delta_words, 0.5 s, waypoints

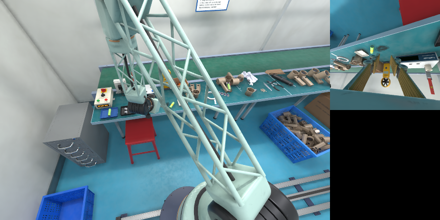R -46 712 666, 24 68 69, -94 -1 34, 43. Camera 815, 0 77 64, 100 0 0

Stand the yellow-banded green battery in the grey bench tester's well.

R right 81 down 25 away 19 cw 9 tipright 1
